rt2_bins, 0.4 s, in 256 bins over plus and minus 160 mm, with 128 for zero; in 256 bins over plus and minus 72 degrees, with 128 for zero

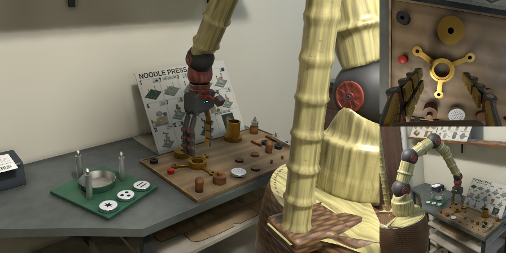R 582 70 882, 0 0 -100, 40 -92 0, 78. Base. Camera -429 566 1372, 85 -39 -35, -41 -91 1

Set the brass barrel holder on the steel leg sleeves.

0 129 129 100 128 128 128 104 128 128 128
